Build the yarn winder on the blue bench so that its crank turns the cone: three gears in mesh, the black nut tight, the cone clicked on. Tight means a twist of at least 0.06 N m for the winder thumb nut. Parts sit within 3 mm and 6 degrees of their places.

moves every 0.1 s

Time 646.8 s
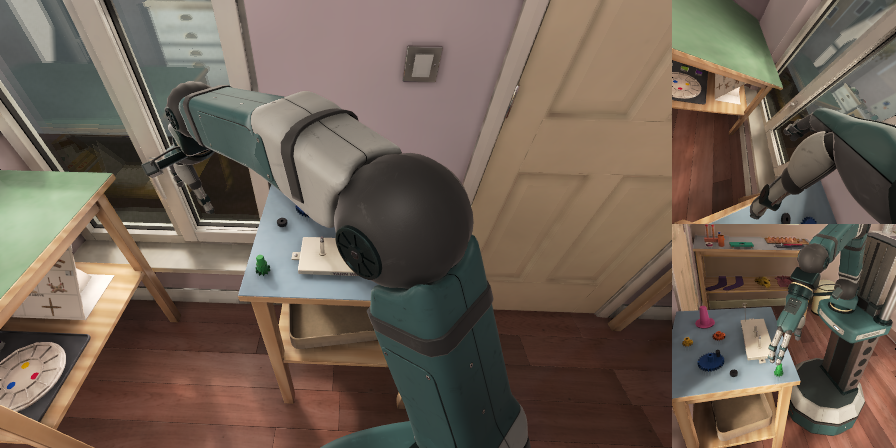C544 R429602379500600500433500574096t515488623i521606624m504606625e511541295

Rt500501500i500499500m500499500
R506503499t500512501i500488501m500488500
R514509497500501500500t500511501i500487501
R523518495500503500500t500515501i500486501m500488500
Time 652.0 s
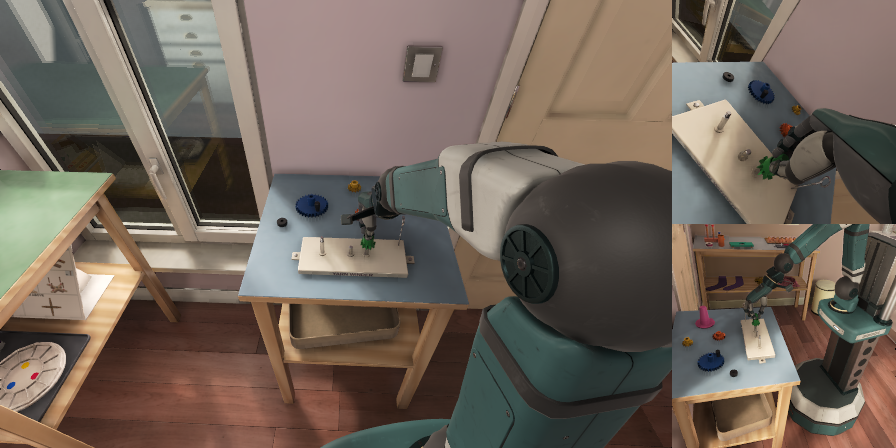C544 R517633382500600500486500599007t515535624i521554625m504560626e535533280

hold
hold
R500501501
R499504502500500500500
R499505502
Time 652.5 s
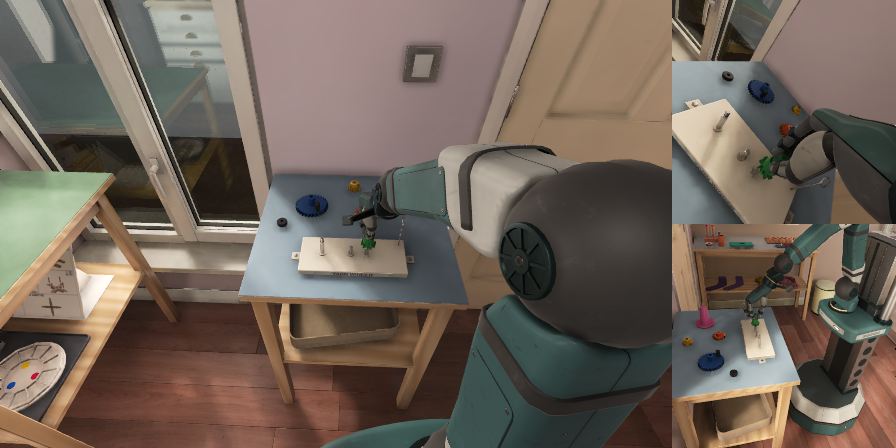C544 R517634383500600500486500599007t515535624i521554625m504560626e535533281

R500505501
R500505500t504519493i499491496m500490495
R500505499
R500505499
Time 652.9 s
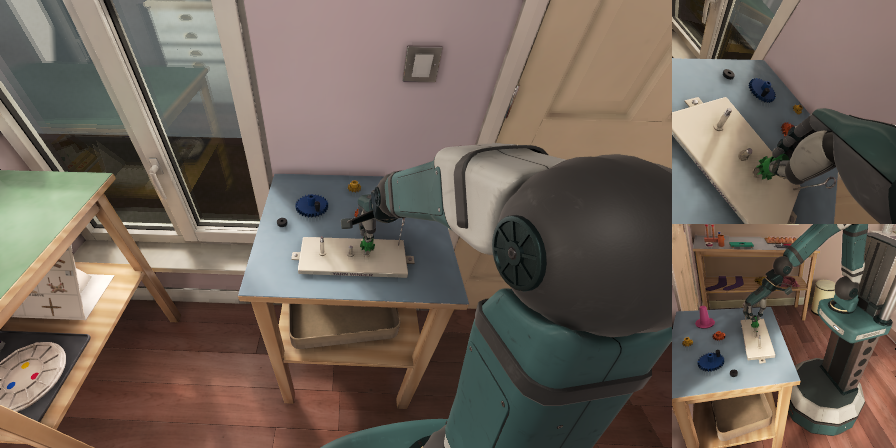C544 R517636383500600500486500599007t515535624i521554625m504560625e535533282

R500505500
R501506501
R501505500
R500505500
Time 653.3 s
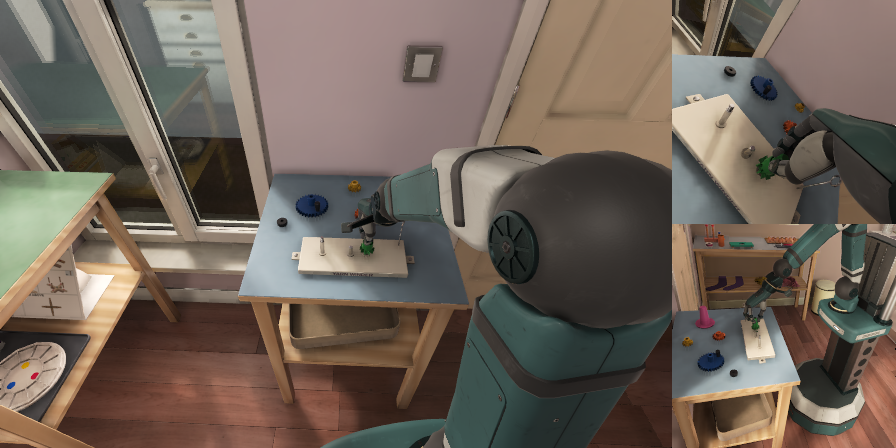C544 R517638382500600500486500599006t516536624i521555625m504560625e535534284

R500505500
R501505501t501518493i499489496
R501505501
R501505500
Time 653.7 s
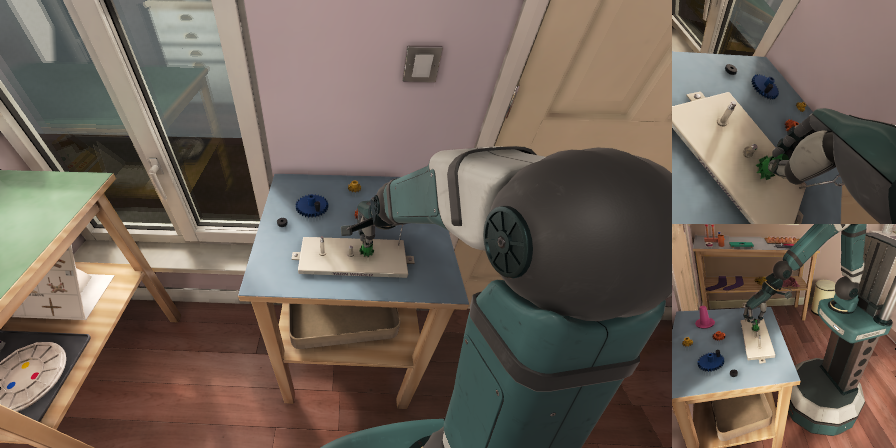C544 R517640383500600500486500599006t517536624i522554625m504560625e534534285

R501506500
R501505501
R501504501
hold
R501500501
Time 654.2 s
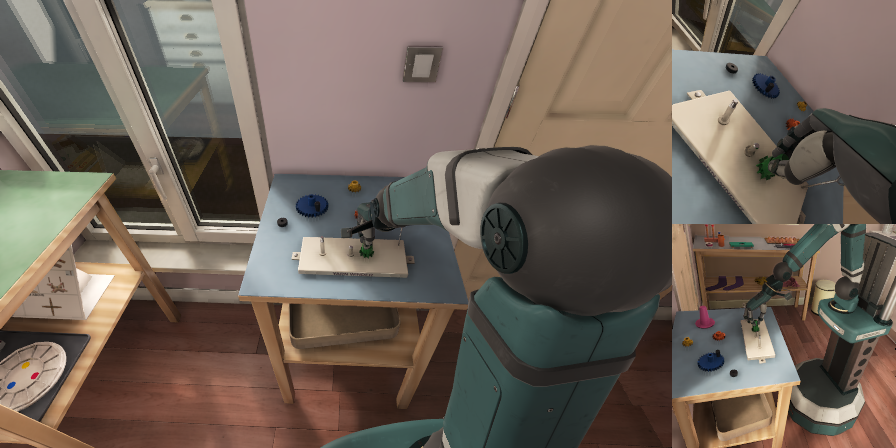C544 R517641383500600500486500599006t517535624i522554625m504559625e534534286

hold
Rt499519493
hold
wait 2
R500500500
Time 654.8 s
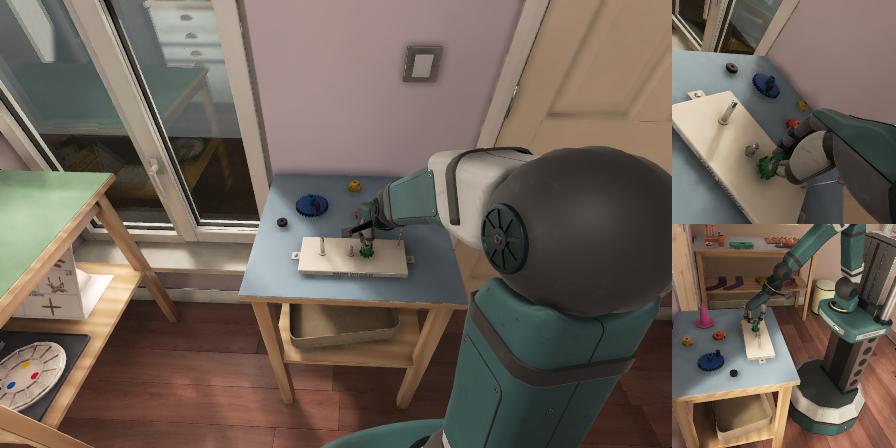C544 R517641383500600500486500599006t517535624i522554625m504559625e534534286

hold
hold
hold
R500500500
hold
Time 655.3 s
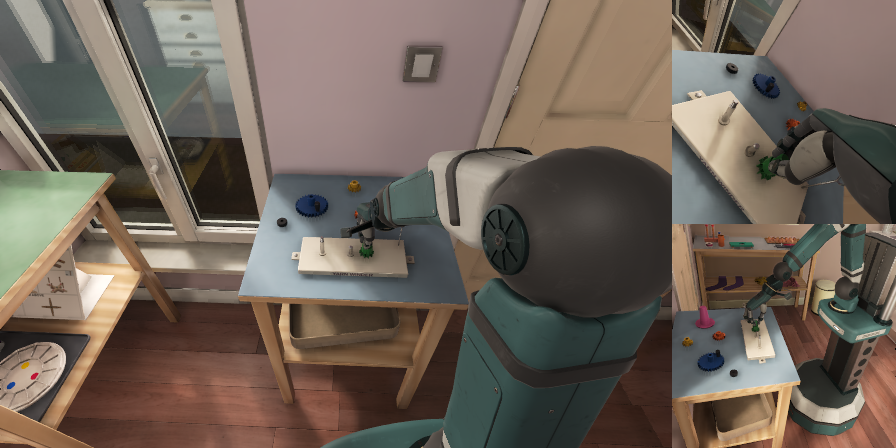C544 R517641382500600500486500599006t516535624i522554625m504559625e534534286

hold
Rt499518493i499490496m501491496
Rt499515495i499492497m501493497
R501500501t500506498i499497499m500497499
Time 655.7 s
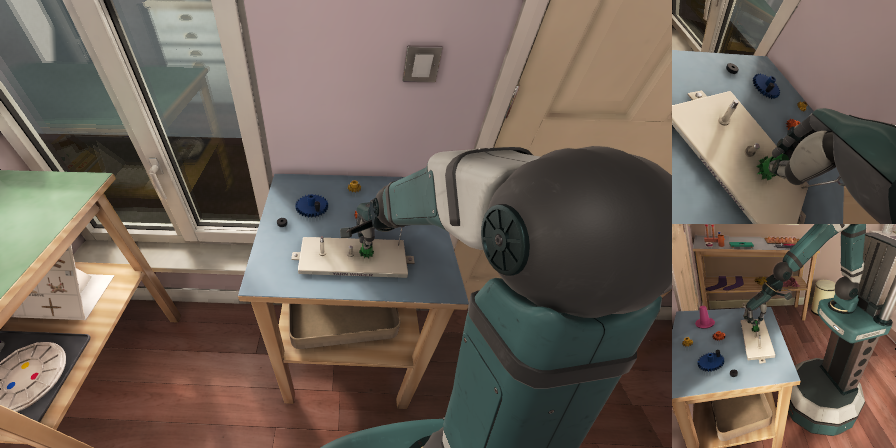C544 R517641382500600500486500599006t516535624i522554625m504560625e534534286

R502500501t500499500i500501500m500501500
Rt500497500i500503500m500503500
Rt500496500i500505500m500505500
Rt499485500i500518500m500516500
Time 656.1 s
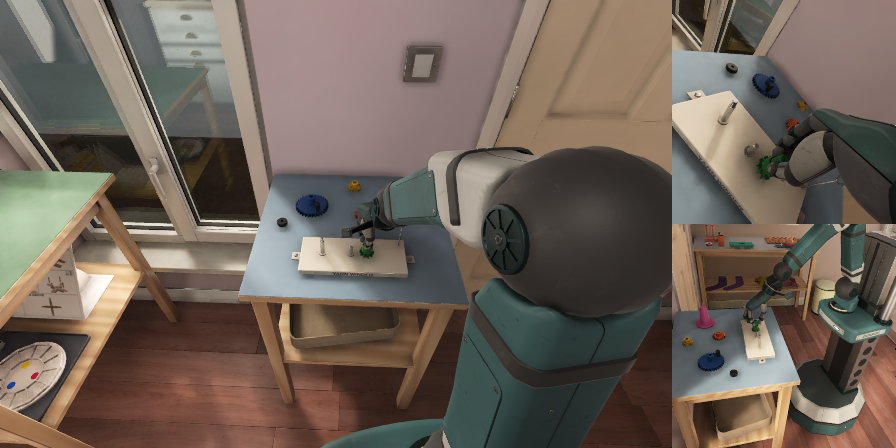C544 R517641383500600500486500599013t517532624i522557625m504562625e534534286

Rt499481499i500523499
Rt499486500i500518500
Rt499495500i499507500
hold
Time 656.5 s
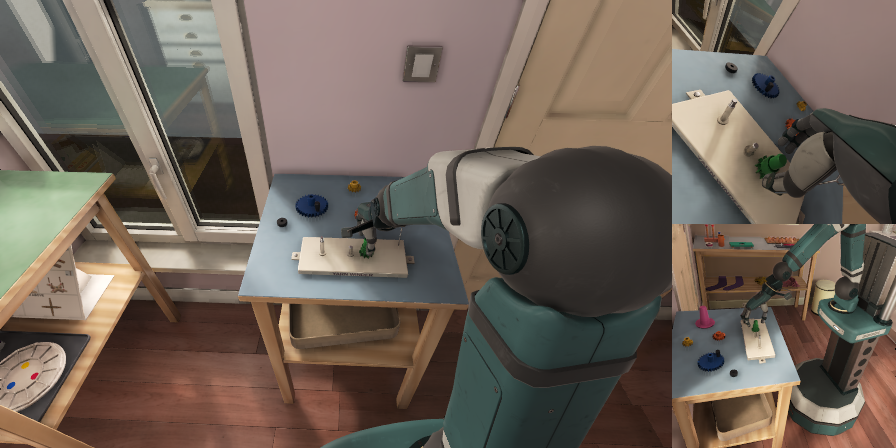C544 R517641383500600500486500599046t515516624i521577625m504577625e534534286

Rt500502500
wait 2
R500499500
R500498500
R500491500
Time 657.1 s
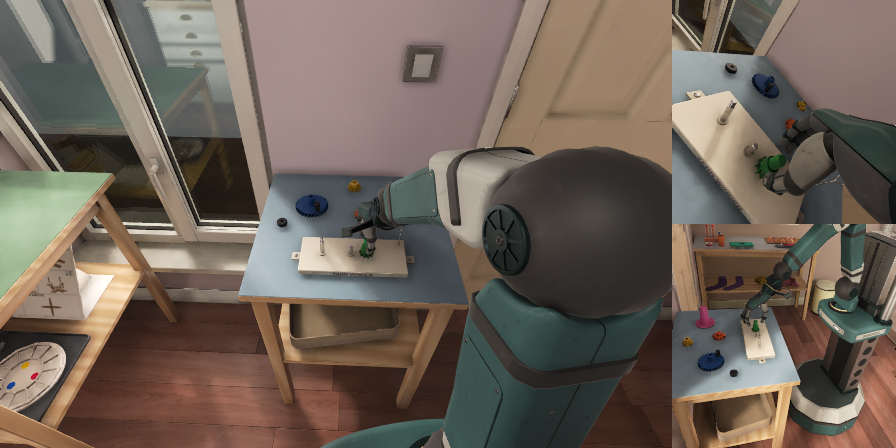C544 R517640382500600500486500599044t515517624i521576625m504577625e534534285

R500484502
R500481513500501500500
R501482527
R502489539500502500500
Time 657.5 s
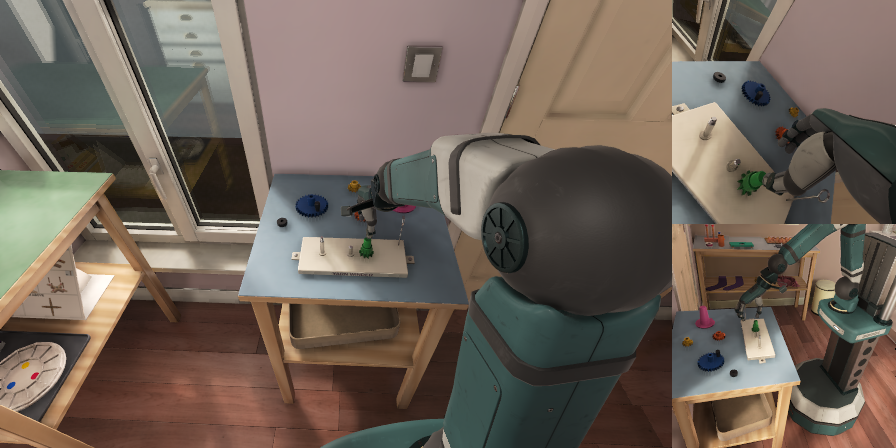C544 R517633390500600500487500599044t515517624i521576625m504577625e534534286

R502498546
R502506549500502500500
R502510549
R503514545501501500500
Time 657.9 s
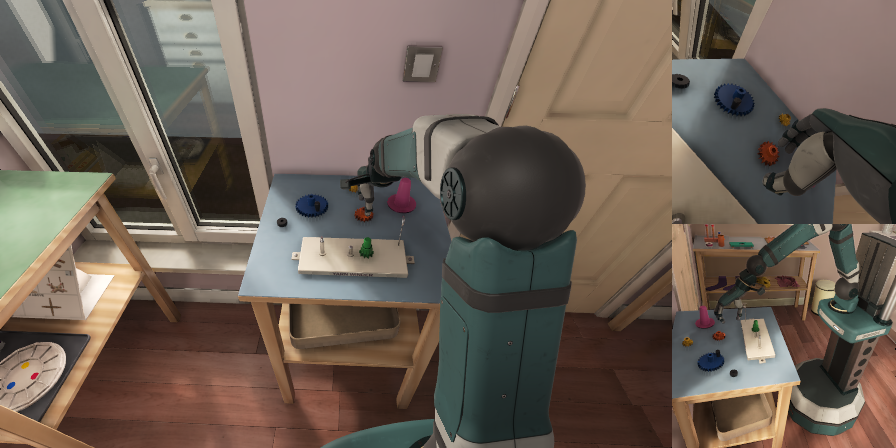C544 R518635411500600499490501599044t515517624i521576625m504577625e533540303

R502517539501501500500
R501518528
R501516516
R501509507
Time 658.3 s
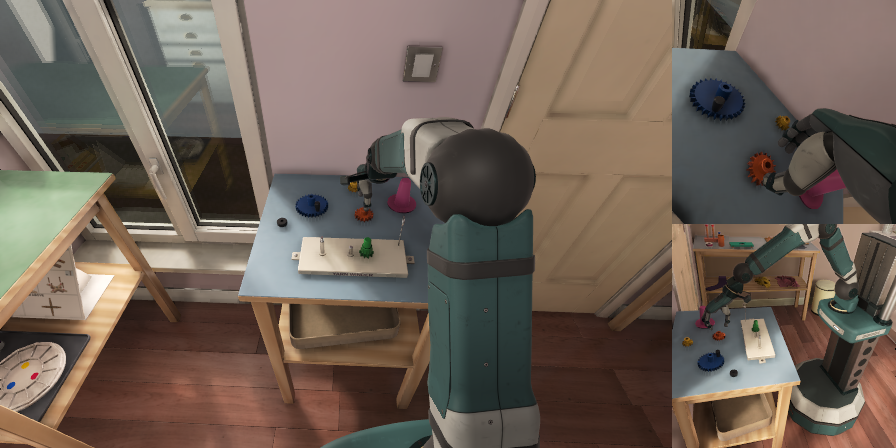C544 R518642421500600499490501600044t515517624i521576625m504577625e532547315

R501503502
hold
hold
R500505499t500504500i500496500m500495500
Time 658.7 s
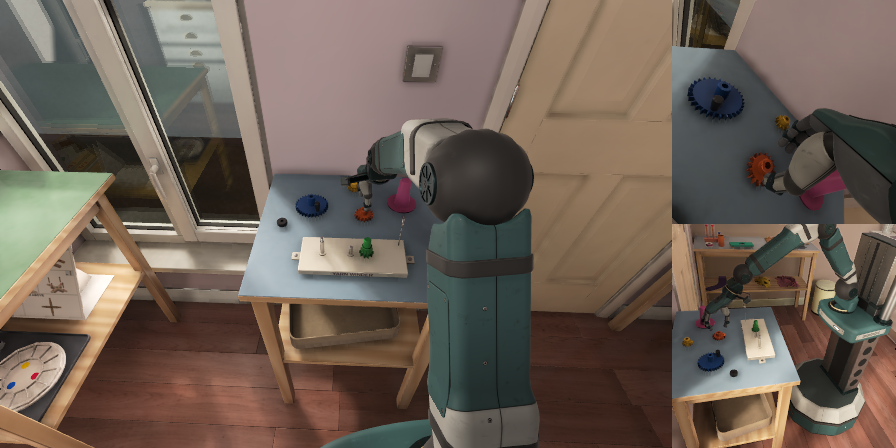C544 R519643421500600500490500600044t515517624i521576625m504577625e532548316

R499511498i500495500
R499516498t500504500m500495500
R500517500t500504500i500495500m500495500
R500515500t500504500i500496500m500495500
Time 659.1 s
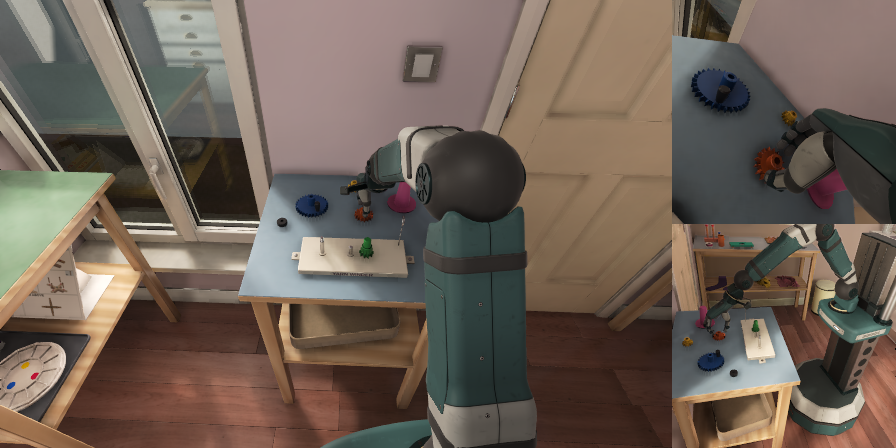C544 R518649421500600500490500600033t515522624i521570625m504570625e532549318

R500510500i500496500m500495500
Rt500504500i500495500m500495500
Rt500504500m500495500
R500500500t500504500i500495500m500495500
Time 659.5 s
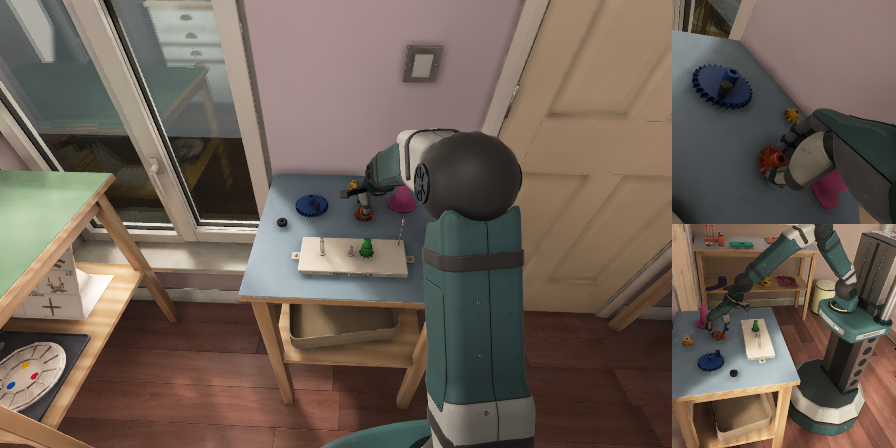C544 R518651421500600500490500600023t516526624i521565625m504564625e532550319

Rt500504500i500495500m500495500
Rt500504500i500495500m500495500
Rt500504500i500495500m500495500
Rt499500500i500495500m500494500
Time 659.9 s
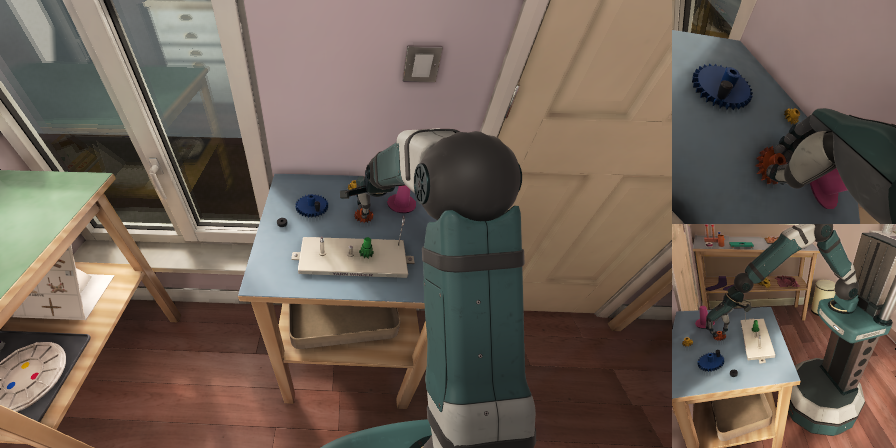C544 R518651421500600500490500600016t516529625i521560626m504559626e532550319

Rt500504499i500497499m501498499
Rt501514496i500493497m501497498
Rt502524492i500489495m501495496
R500499500t502524491i499487495m500493496
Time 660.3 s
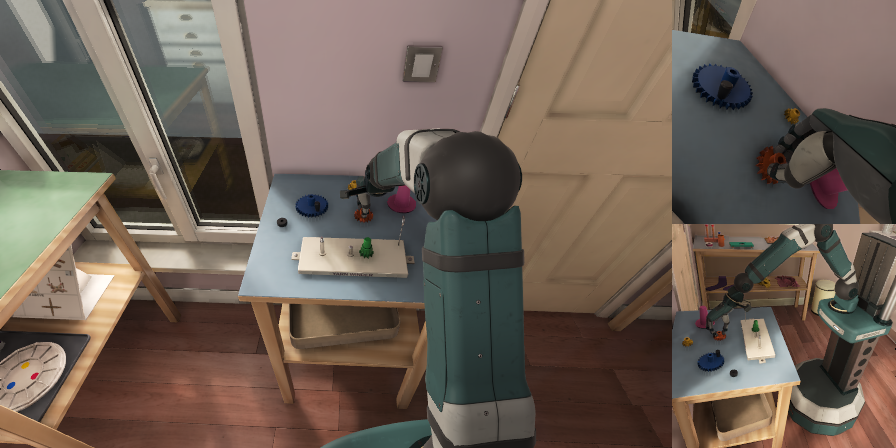C544 R518651421500600500490500600012t516531624i522559625m504559625e532550319

R498492498t502523492i499486495m500491496
R494483495500499500500
R484478486500497500500i499485494
R475477476500495500500
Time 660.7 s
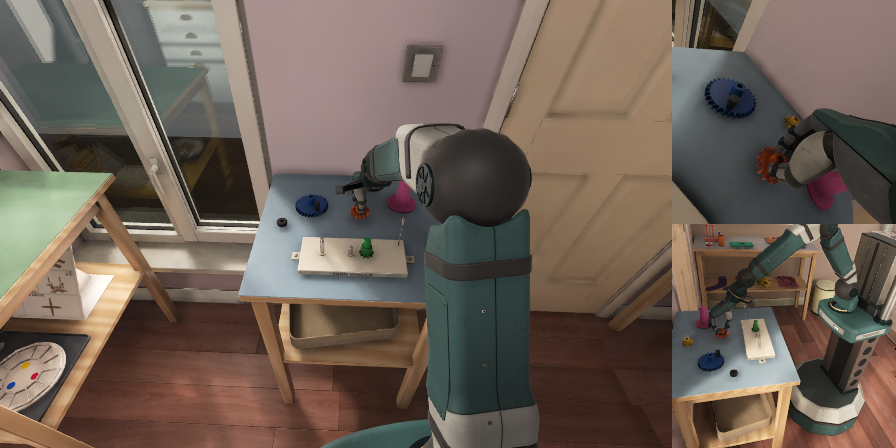C544 R514644417500600500487500599012t516532624i522559625m504558625e531547315

R473478466500494500500
R476480460500494500500
R483484455500495500500
R489487451499496500500
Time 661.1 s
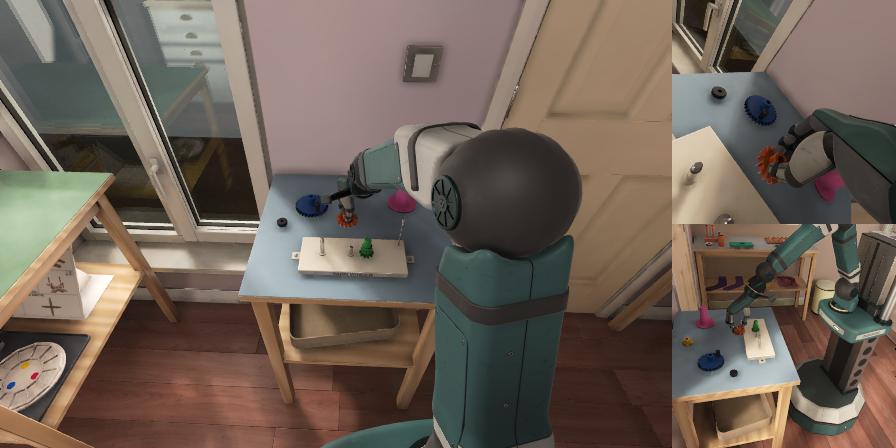C544 R505637399500600501479499598012t516532624i522558625m504558625e530539300

R497492451499497500500
R503498456
R505505469
R504510483
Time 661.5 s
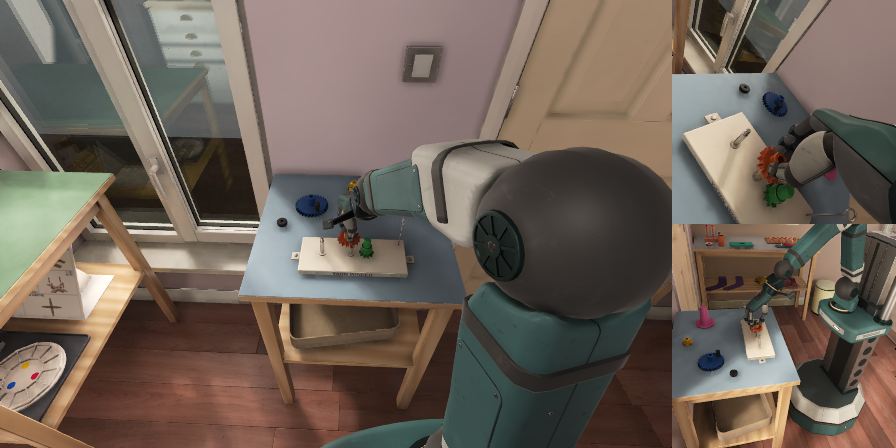C544 R506636383500600501477499597012t516532624i522558625m504558625e533534285

R502508494t501519493i499488495m501493497
Rt501515496i499491497m501494498
R500500500
Rt501515495
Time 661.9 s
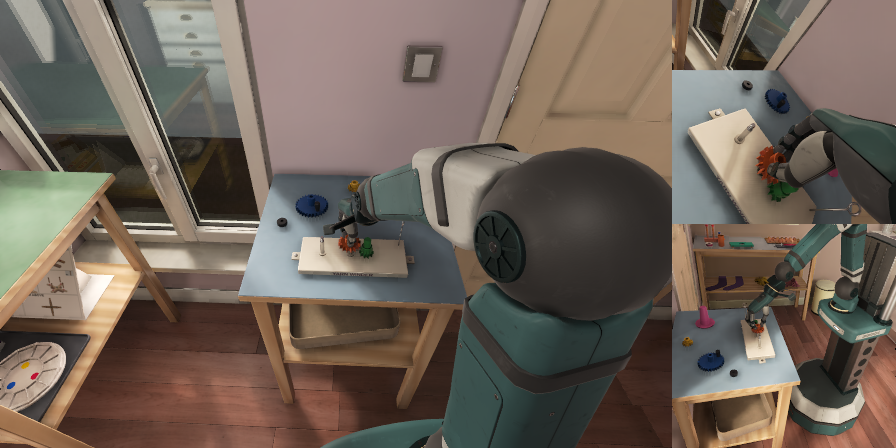C544 R507638382500600500478500597012t516531624i521559625m504559626e533534285

R501501500i499490496
R502502501
R503503502500501500500
R503504502
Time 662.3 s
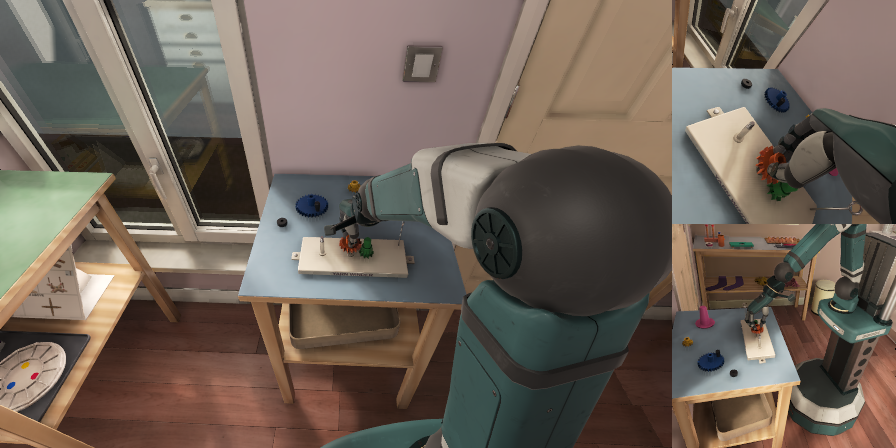C544 R507639383500600500478500598012t516531624i521559625m504559626e533534286

R502505501
R501505500
R500506500
R500506500500499499500
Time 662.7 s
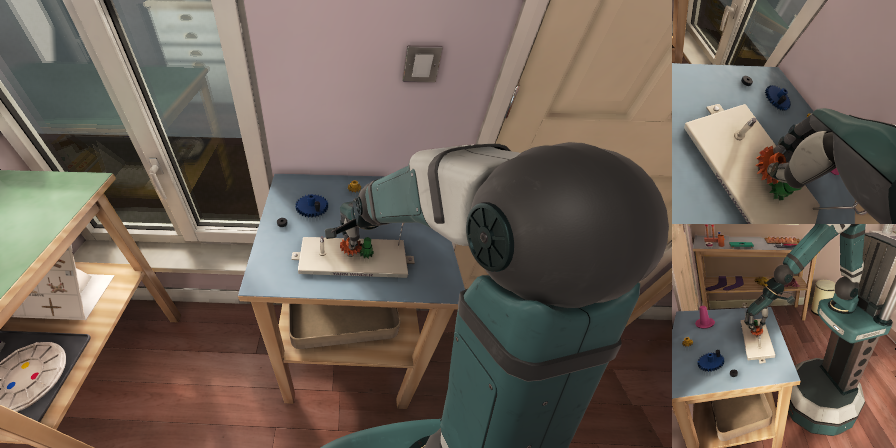C544 R508641383500600500478500598012t516531624i521559625m504559626e532535287

R500506499500498499500
R500505499
R500505500
R500506500
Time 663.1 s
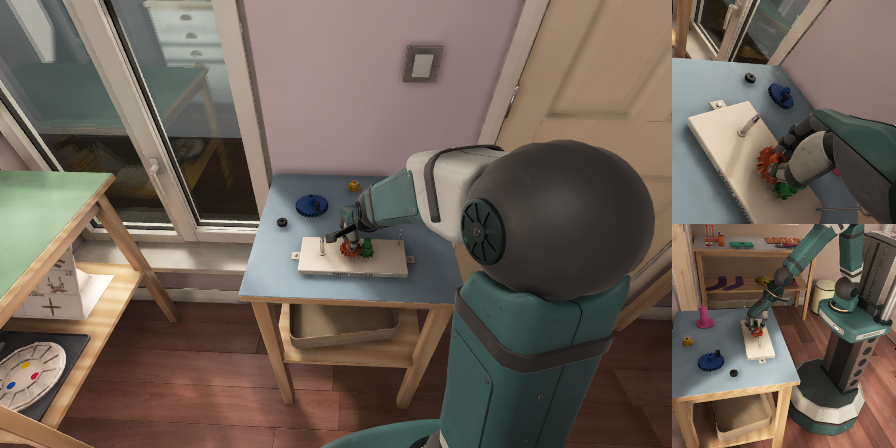C544 R508644383501600500477500597012t516531624i521559625m504559626e532535289

R500506500
R500506500
R500506500
R500504500
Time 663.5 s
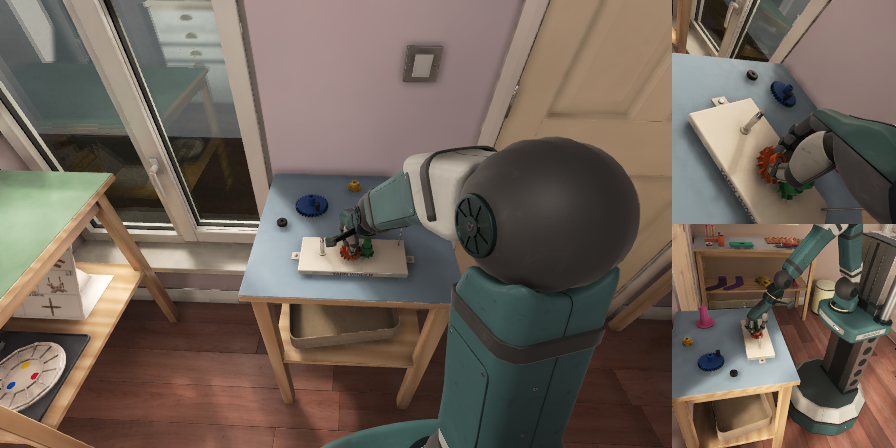C544 R507646383501600500477500597012t516531624i521558625m504558626e532536291

hold
Rt502517495m500493497
R500501500t502518494i499489496
Rt502520493i499488495m501492496
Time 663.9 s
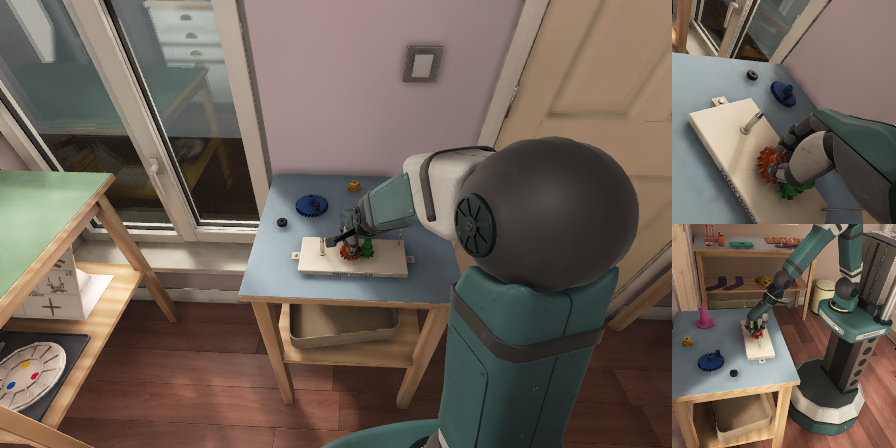C544 R507646383501600500477500597012t516531624i521558625m504558625e532536291

Rt501511497i499493498m501496498
Rt500501500i500499500m501500500
R501500500t500498500i500502500m500502500
Rt500496500i500504500m500504500
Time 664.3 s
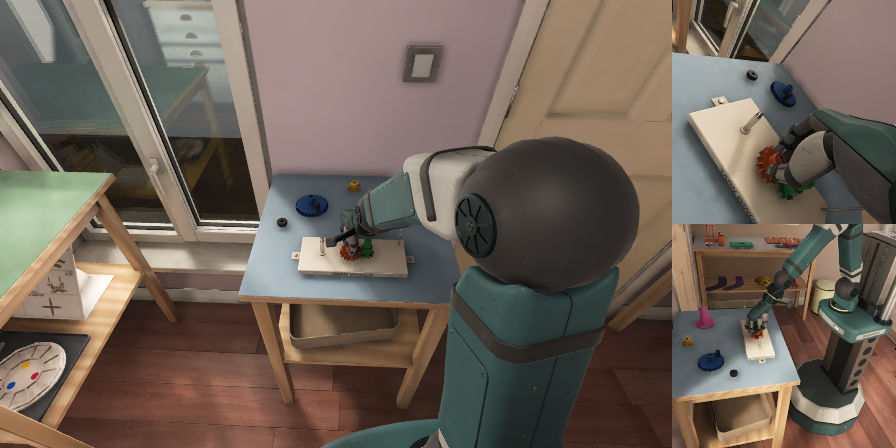C544 R508646383501600500477500597016t516529624i522560625m504560626e532536291

Rt500491500i500510500m500512500
R500500500t499478499i500525499m500524499
R499496501t499470500i500537499m500535499
R498488503t500470500i499536499m500541498
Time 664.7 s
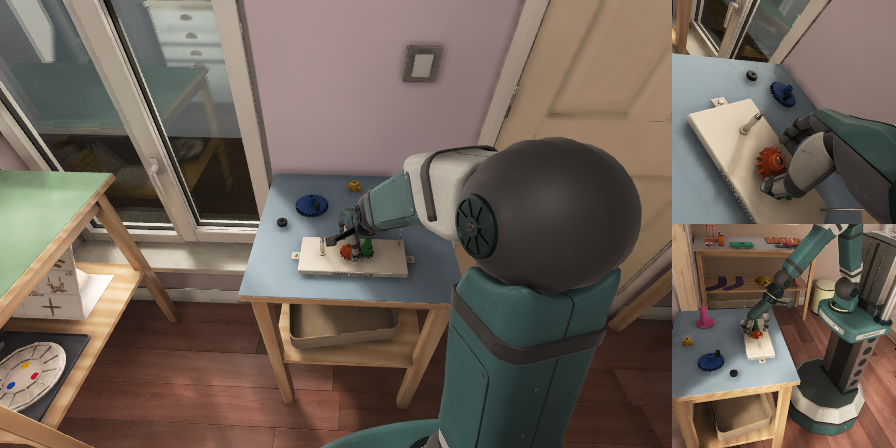C544 R507645383501600500477500597068t515506625i522590625m504588625e532536290

R495483510501499500500t500477499i499522500m500526500
R488484522502498500500t500487498i500507500m500512500
R481488534502498501500i500502499
R477491541502498501500
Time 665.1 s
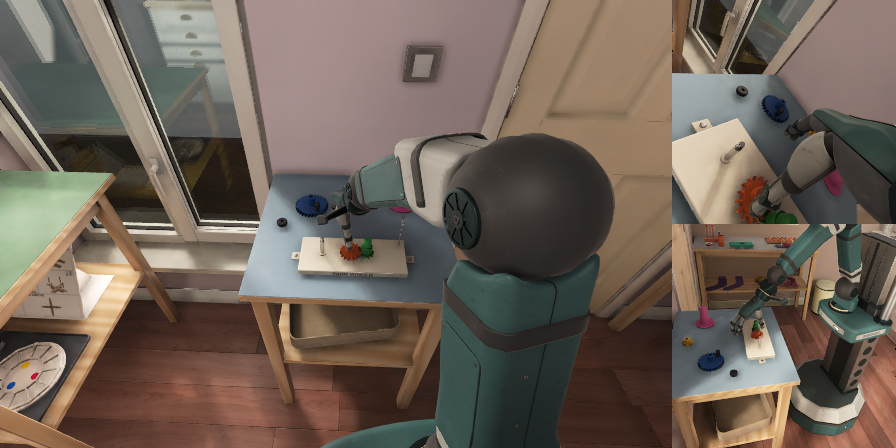C544 R502639394501600502474498597096t515488623i521603625m504607625e530537294

R476494543503498501500
R475496543504498502500i500503499
R475499543504498502500
R475501544
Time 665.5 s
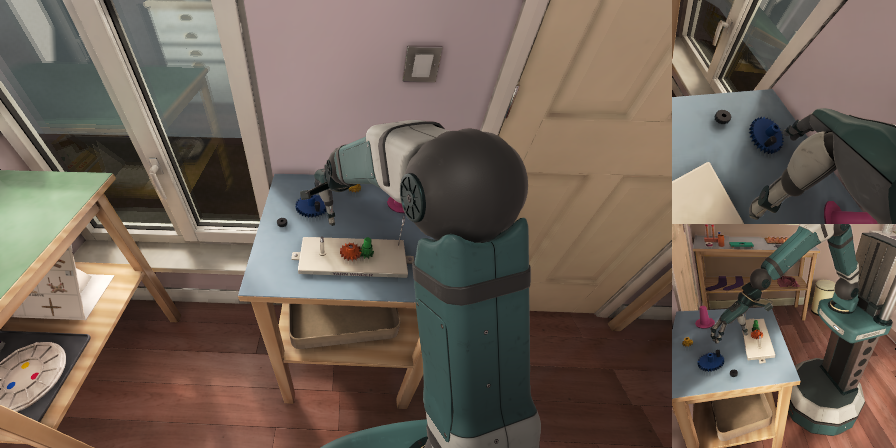C544 R491638413499600506472494596096t515488623i521603625m504607625e526543307

R476504543503499502500
R477506540504499502500
R481508533
R487511522
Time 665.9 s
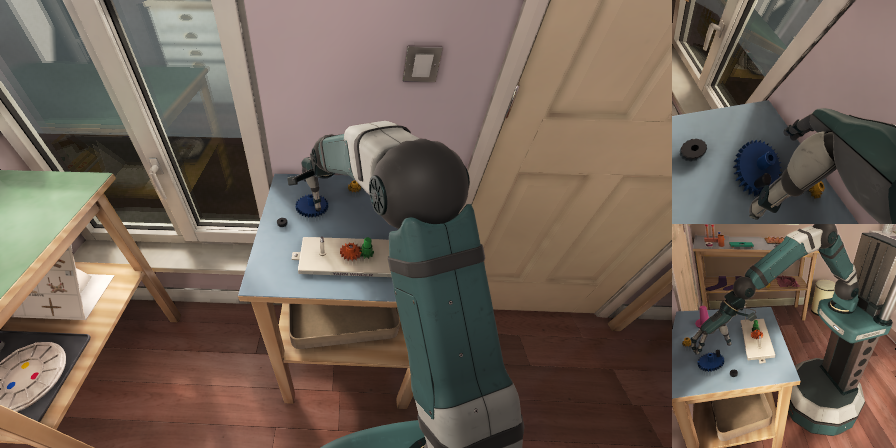C544 R483640427497600509471490595096t515488623i521604625m504607625e520553320

R493510512501499500500
hold
R499501501
hold
hold
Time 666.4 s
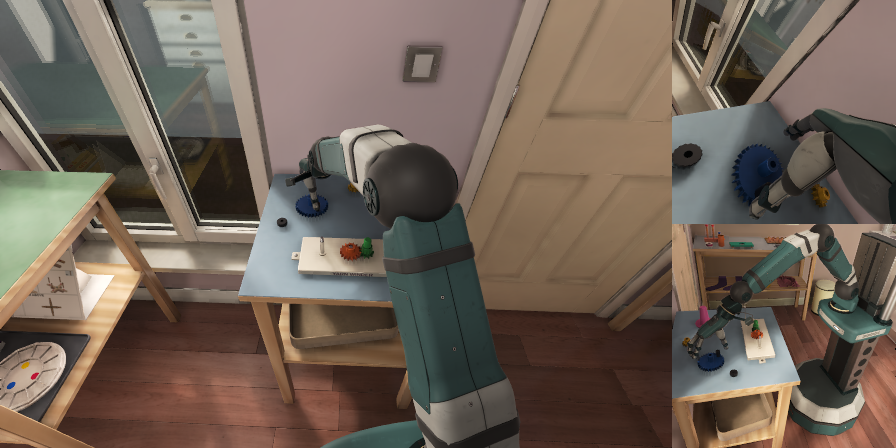C544 R481643431497599510470490595096t515488623i521604625m504607625e519556323

R500499501495500499500
R500499502490500497500
R500500502492500497500
R500500500497500499500
